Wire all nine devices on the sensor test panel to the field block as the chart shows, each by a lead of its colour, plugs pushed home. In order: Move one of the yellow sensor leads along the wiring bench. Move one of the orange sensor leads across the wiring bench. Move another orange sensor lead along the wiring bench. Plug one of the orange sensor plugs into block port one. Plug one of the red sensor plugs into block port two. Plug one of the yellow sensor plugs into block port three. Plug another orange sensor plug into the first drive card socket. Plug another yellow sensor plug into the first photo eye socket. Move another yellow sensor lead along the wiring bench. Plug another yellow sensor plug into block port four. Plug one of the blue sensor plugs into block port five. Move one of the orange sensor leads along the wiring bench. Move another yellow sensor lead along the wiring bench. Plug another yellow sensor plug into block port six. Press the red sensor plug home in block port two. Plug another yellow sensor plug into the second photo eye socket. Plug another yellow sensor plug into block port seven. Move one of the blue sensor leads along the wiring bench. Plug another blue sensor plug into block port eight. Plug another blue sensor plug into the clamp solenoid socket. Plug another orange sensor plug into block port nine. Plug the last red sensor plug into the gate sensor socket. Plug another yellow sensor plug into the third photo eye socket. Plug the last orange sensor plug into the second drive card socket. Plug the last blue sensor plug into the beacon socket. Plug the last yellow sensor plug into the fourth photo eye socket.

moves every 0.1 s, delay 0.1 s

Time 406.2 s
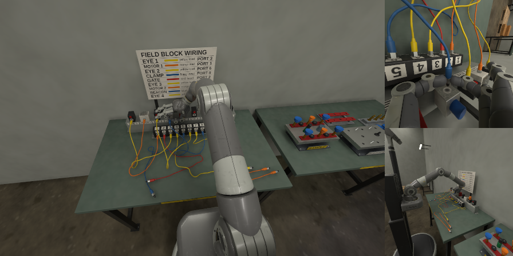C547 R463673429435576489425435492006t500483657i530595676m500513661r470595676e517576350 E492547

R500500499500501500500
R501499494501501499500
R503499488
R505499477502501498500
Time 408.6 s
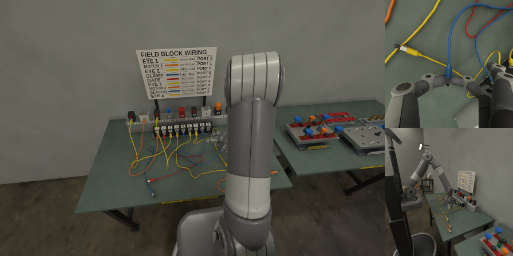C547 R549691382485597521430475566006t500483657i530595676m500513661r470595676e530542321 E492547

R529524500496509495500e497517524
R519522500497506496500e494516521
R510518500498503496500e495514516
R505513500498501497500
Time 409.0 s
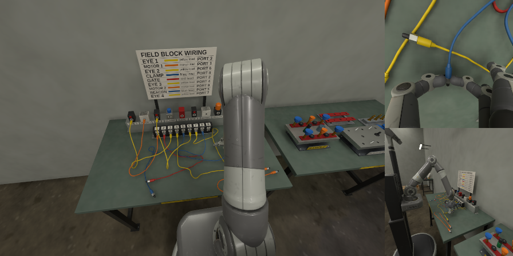C547 R559701381493598517435483574006t500483657i530595676m500513661r470595676e529550330 E492547

R502508500
R500504500499500499500
hold
hold
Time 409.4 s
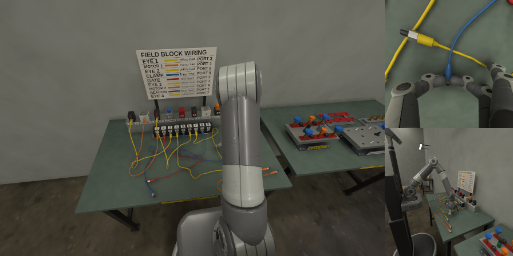C547 R560703381494599515435485575006t500483657i530595676m500513661r470595676e528552332 E492547

R500501500
hold
Rt500515492i500499500m500476484
Rt500512493i500503498m500479487r500503498
Rt500504497i500515492m500492493r500515492
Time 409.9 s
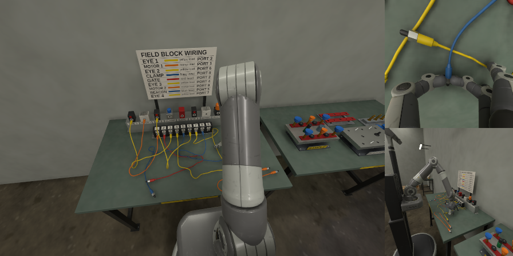C547 R560703381494599515435485575006t500483657i530596676m500513661r470595676e528551332 E492547

Rt500495500i500521487m500506498r500517491
Rt500492501m500510499r500521487
Rt500492502i500515489m500511501r500515489
Rt500495501i500511491m500507502r500510492
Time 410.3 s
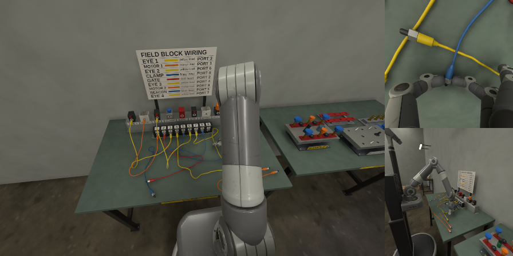C547 R560704381494599515435485575020t500477658i530617663m500521659r470618663e528552332 E492547

Ri500507495m500502501r500505495
Ri500504497r500505496
R500496500r500505496
R500489500
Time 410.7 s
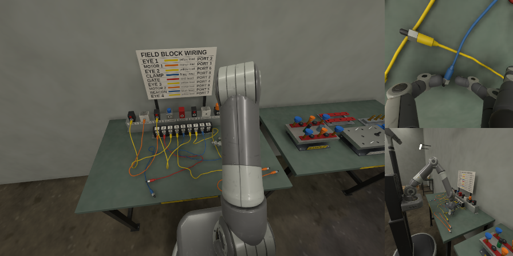C547 R560703381494599515435485575025t500475658i530625657m500523660r470622660e528551332 E492547

R500476500r500503497
R499462499
R497457498
R496459496499501499500
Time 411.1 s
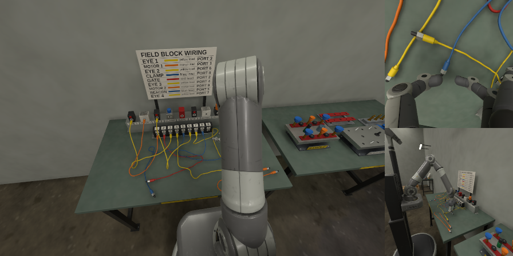C547 R559690381494599516435484574025t500475658i530625657m500523660r470624657e525546325 E492547

R495478494498501499500
R494504494497501499500
R495520496e492510513
R497523498499500499500
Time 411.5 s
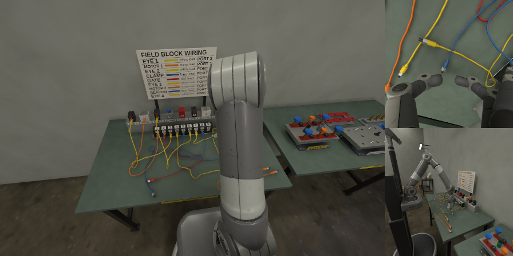C547 R557685379496599513436487576025t500475658i530625657m500523660r470625657e521541318 E492547

R499515499
R500505499
hold
hold
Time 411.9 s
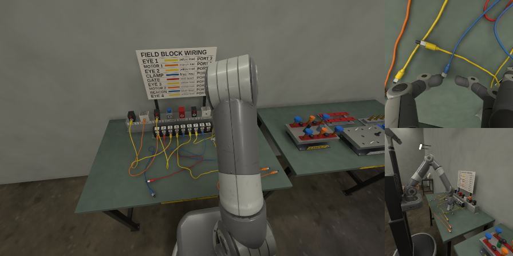C547 R556690378496599513436488576025t500475658i530625657m500523660r470625657e520544322 E492547

R500501500500501500500
R500504501500504500500
R500507502500508500500
R501512502500515500500
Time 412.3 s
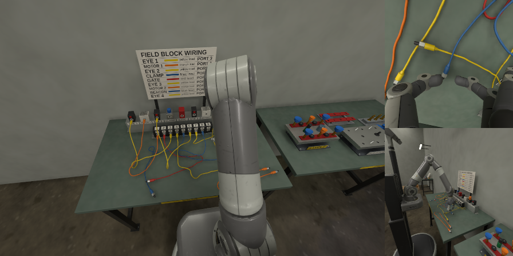C547 R556692379497599513441488580025t500475658i530625657m500523660r470625657e520545323 E492547

R501516503500520500500
R501519502500518500500
R501519502500514500500
R500516501500508500500
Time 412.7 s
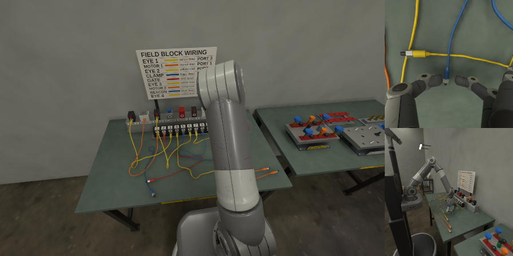C547 R557699379500599513462488592025t500475658i530625657m500523660r470625657e517550328 E492547

R500512500501503500500
R500508499
R500504499t500505500m500496500
R500502500m500495500
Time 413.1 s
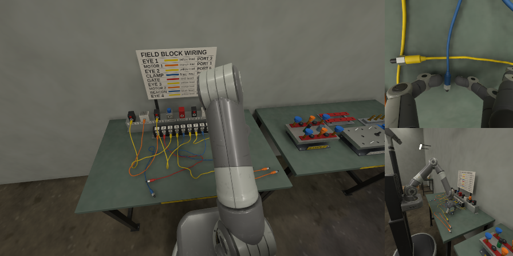C547 R557704380501599513467488594024t500475658i530625657m500523660r470625657e517553332 E492547

Rm500495500
Rt500503501m500495500
Rm500495500
Rt500502501m500495500
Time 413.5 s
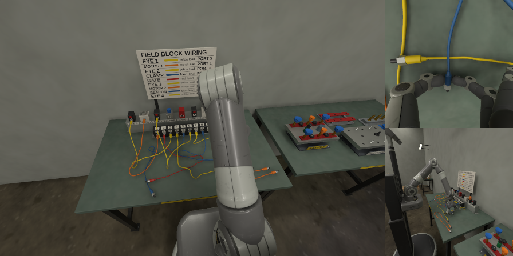C547 R557704380501599513467488594012t500480658i530625657m500516660r470625657e517553332 E492547

Rt500503501m500495500
Rt500501499m500496498r500499501
Rt500506496i500497503m500488492r500494505
Rt500511493i500493506m500480486r500493506
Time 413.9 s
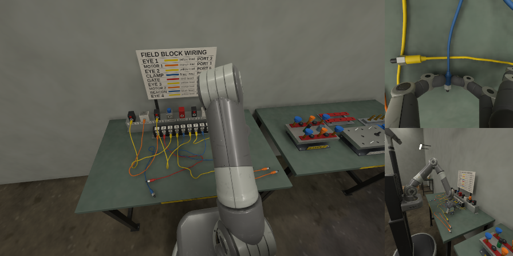C547 R557704380501599513467488594009t500481657i530625657m500514661r470624657e517553332 E492547

Rt500512493i500491508m500479486r500492506
Rt500513493i500492506m500479487r500492506
Ri500492506r500492506
Ri500493505r500492505
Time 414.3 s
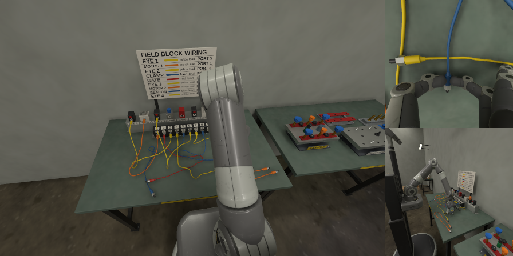C547 R557704380501599513467488594006t500483656i530611668m500512659r470613666e518553332 E492547

Rr500492505
R500499500m500479487r500492505
R500495500t500513493i500501499m500478486r500492505
R499488500r500492505
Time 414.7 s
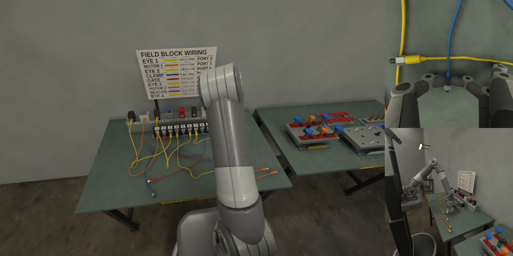C547 R557703380501599513467488594006t500483656i530605672m500512659r470604672e517553331 E492547

R493478500501497500500r500493504e491488484
R485471500502494501500e491482476
R474466499503489502500
R465464499504485502500
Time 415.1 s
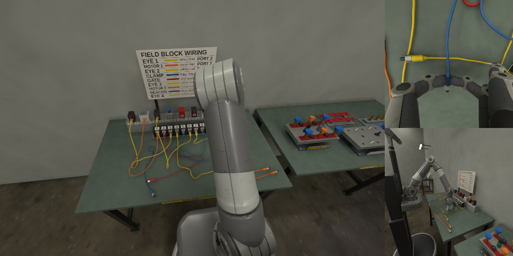C547 R550691380498599517458484589006t500483656i530603674m500512659r470597676e515544321 E492547

R459464499505483503500
R457465499506483504500
R457464499505482505500
R457465500505482505500
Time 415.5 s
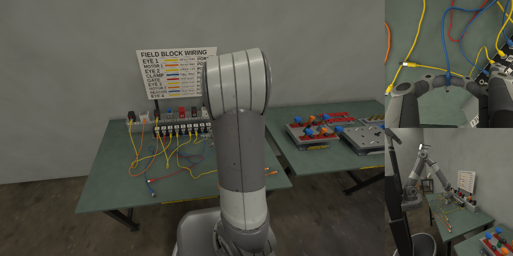C547 R531675380487596524437474573006t500483656i530603674m500512659r470597676e518533302 E492547

R455472506505482506500
R454480513504481506500
R454489522503481507500e493505511
R453495528503480507500e488511523
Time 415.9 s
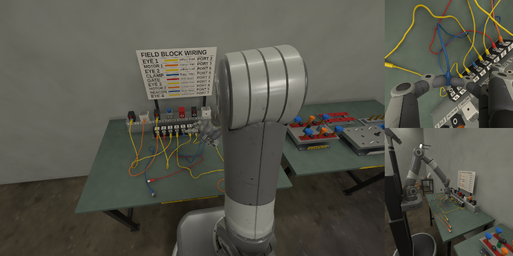C547 R511665385472593524422464551006t500483656i530603674m500512659r470597676e519532298 E492547

R452499531504480508500e488514530
R452500531503480509500
R453501532503480509500
R453503532502481509500
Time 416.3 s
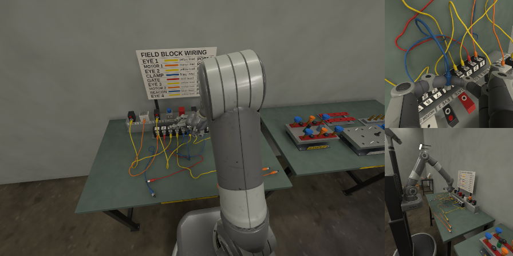C547 R491664397458589518415454526006t500483656i530603674m500512659r470597676e515537308 E492547

R453506531502481509500
R455510531501481509500
R461514531500484508500
R469517531500488508500
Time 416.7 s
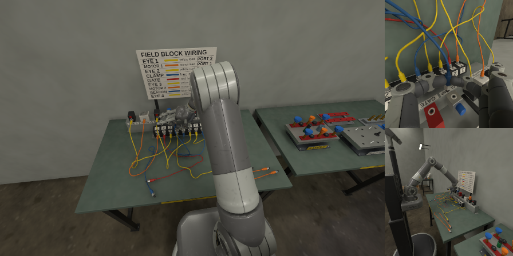C547 R471667410444583504417444500006t500483656i530603674m500512659r470597676e512549326 E492547

R480515529500493508500e499535533
R491512527500497507500
R496508520501499505500
R499506513501501504500
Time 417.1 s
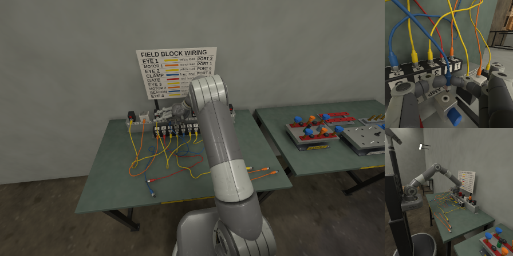C547 R463673423436577498424436492006t500483656i530603674m500512659r470597676e512566342 E492547

R500503506
hold
hold
hold
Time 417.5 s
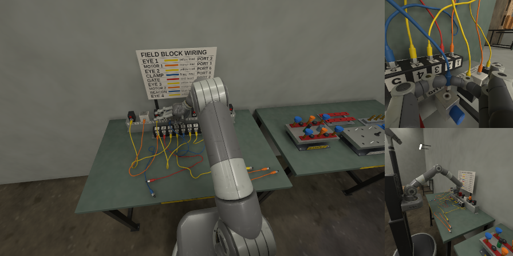C547 R462674425434575499425434492006t500483656i530603674m500512659r470597676e512567343 E492547

R501499502
R501499504499500500500
R500499506498500500500
R500499507
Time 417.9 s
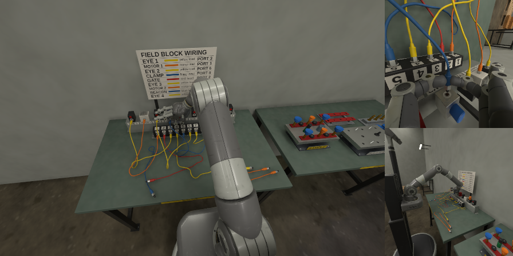C547 R463674426434575498425434493006t500483656i530603674m500512659r470597676e512569344 E492547

R499500507
R499501506
R498501506
R498501506
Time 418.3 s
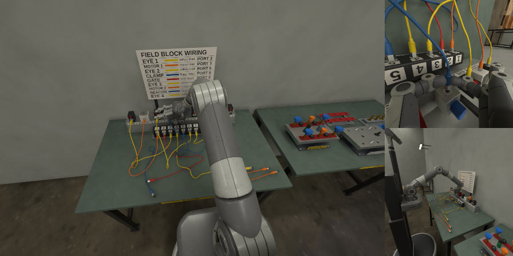C547 R462674429434575497425434493006t500483656i530603674m500512659r470597676e512571345 E492547

R499500508
R499500510
R499499510500500500500
R499500509
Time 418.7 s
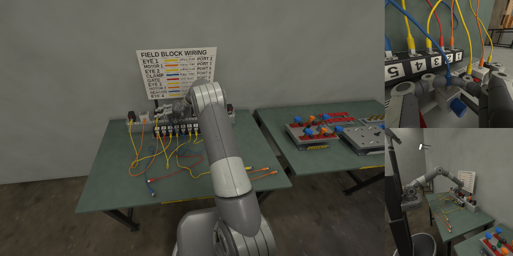C547 R462674432434575497425434494006t500483656i530603674m500512659r470597676e512574348 E492547

hold
R499500507
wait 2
R499501503
R499501500t500510495i500504498m500483490
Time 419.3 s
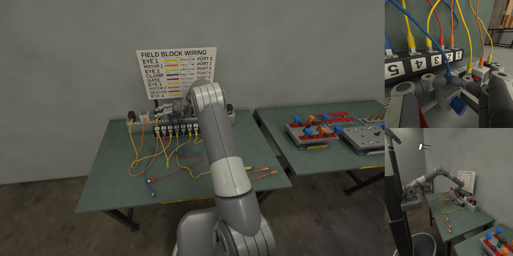C547 R462674432434575497425434494005t500483656i530603674m500512659r470597676e512574348 E492547

Rt500503498i500502499m500494497
R499501500t500499500i500499500m500501500
Rt500498500i500498501m500502500
Rt500497500m500503500
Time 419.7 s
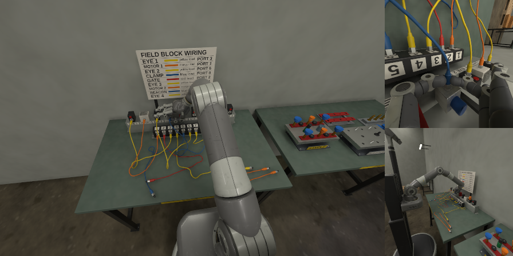C547 R462673431434575497425434494008t500482657i530603673m500513659r470597676e513573347 E492547

Rt500496500i500497502m500504500
Rt500492501i500511493m500509500r500513492
Ri500516489m500508501r500517490
Rt500497501i500514490m500505501r500516490
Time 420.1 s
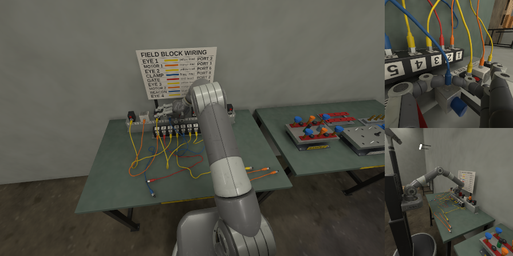C547 R462674431434575497425434494016t500478657i530604673m500518659r470599675e513573347 E492547

Rr500516489
Ri500507494r500512491
Ri500508493r500509493
R501499499
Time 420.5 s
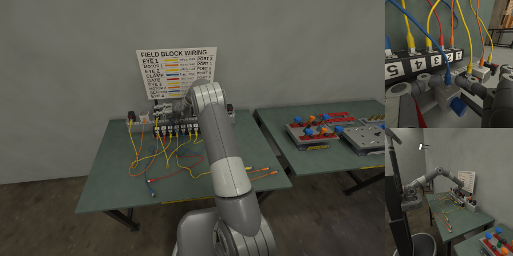C547 R462674431434575497425434494024t500475657i530619662m500522660r470622659e513573347 E492547

R503497498
R505495495r500501499
R507490487500500497500
R509486479500500495500
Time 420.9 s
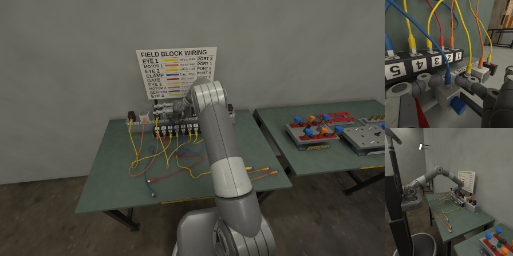C547 R463672429435576497424435494024t500475658i530624657m500522660r470624657e513569344 E492547

R513485472500502492500e491468473
R521488468500505489500
R531494469500508490500
R544501472500512492500
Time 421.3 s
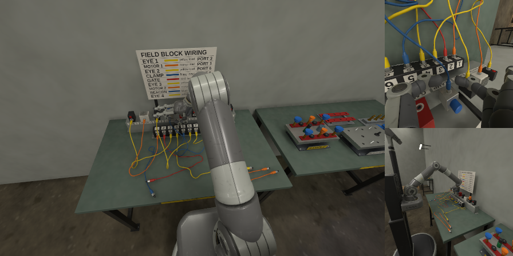C547 R471667417445583501417445498024t500475658i530624657m500522660r470625657e511554331 E492547

R551505475499515494500
R554507476499516494500e509480477
R555507476499516494500e508483479
R554507476498515494500e509485482
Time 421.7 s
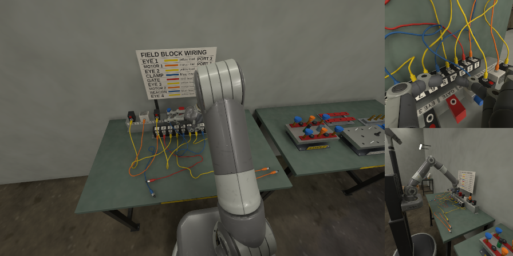C547 R494669406454588513414453518024t500475658i530624657m500522660r470625657e516544320 E492547

R555506476498516494500e510486483
R555505476498516494500e510488484
R554504476498516495500e509490486
R554505477497516495500
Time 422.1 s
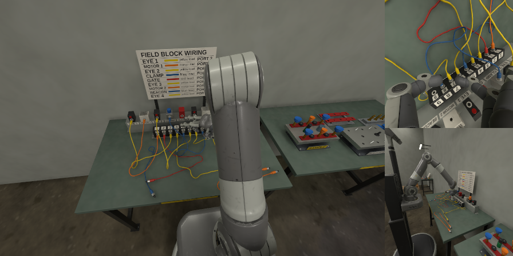C547 R519672395465591521418460540024t500475658i530624657m500522660r470625657e521538313 E492547

R555505477497516494500
R555504477497516495500
R555504476496517495500
R555505476496517495500
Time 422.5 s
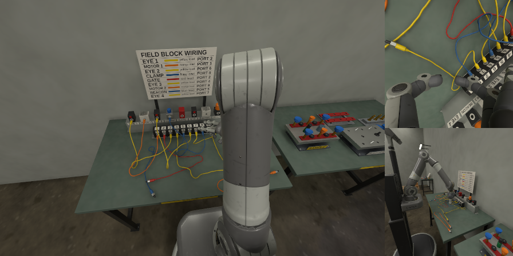C547 R543674384477594525428467561024t500475658i530624657m500522660r470625657e525536309 E492547

R554505477496516496500e505501501
R554505477495516496500e504503506
R554508477495516496500e506505511
R554511477496516496500e507508516
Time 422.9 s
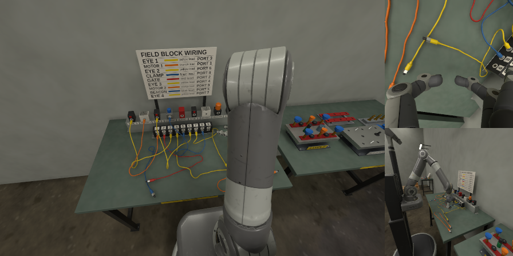C547 R565676374487596523443474578024t500475658i530624657m500522660r470625657e528536310 E492547

R554513477495516496500
R553514477495515496500
R551515478496515497500
R547514479496514498500
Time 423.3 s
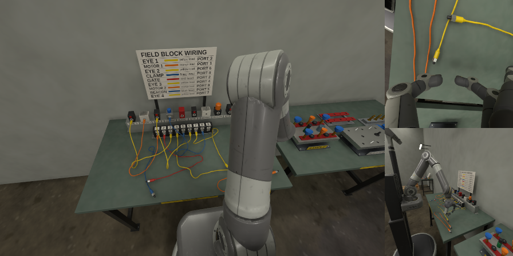C547 R589681364497598518462482591024t500475658i530624657m500522660r470625657e533540318 E492547

R535510485496510498500
R522506491498507498500
R510503495499503499500
hold
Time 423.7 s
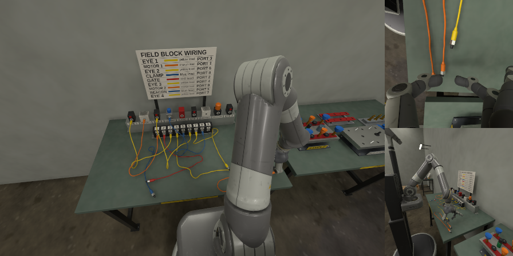C547 R605686356502599513478487597024t500475658i530624657m500522660r470625657e539546326 E492547

hold
hold
hold
hold
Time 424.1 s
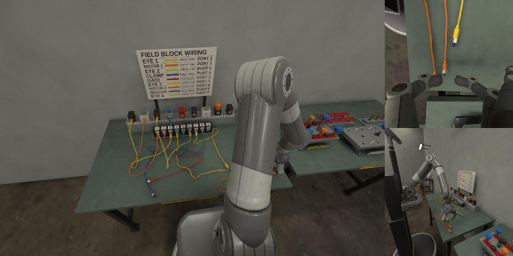C547 R606686356502599513478488597024t500475658i530624657m500522660r470625657e539546326 E492547

R500505500e499504505
R500512500
R501521499
R501527499
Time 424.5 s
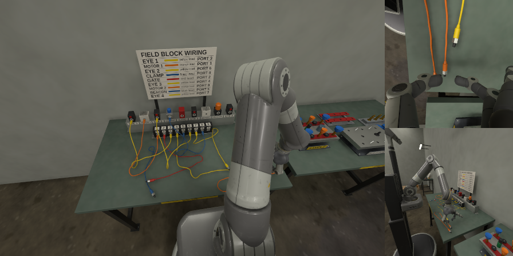C547 R606690356502599513478488597024t500475658i530624657m500522660r470625657e541549330 E492547

R501527498
R501523499
R500517500
R500511500
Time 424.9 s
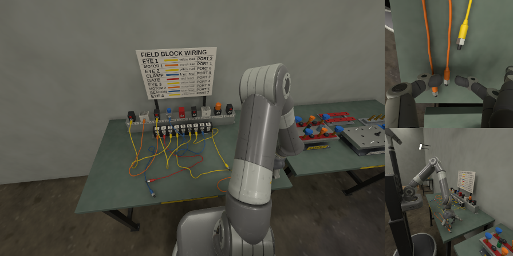C547 R606700356502599513478488597024t500475658i530624657m500522660r470625657e546554334 E492547

R500506500
R499504500
hold
Rt500500501
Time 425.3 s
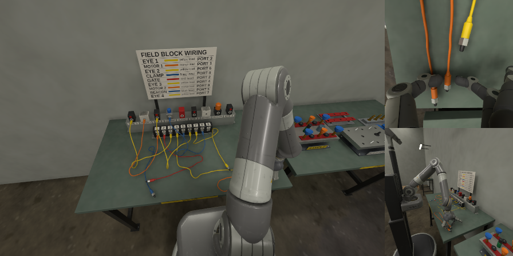C547 R606704356502599513478488597024t500475657i530624657m500522660r470625657e547556335 E492547

hold
Rt500504501m500496500
Rm500495500
Rt500504501m500495500
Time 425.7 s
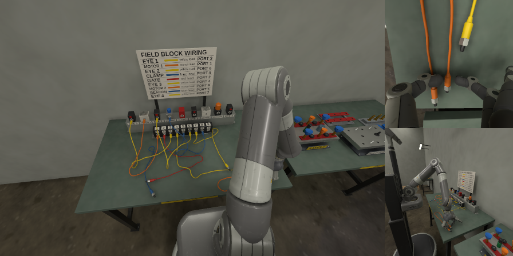C547 R606704356502599512478488597021t500476657i530624657m500521660r470625657e547556335 E492547

Rt500504500m500495500
Rm500495500
R500502501t500503500m500495500
Rt500504501m500495500
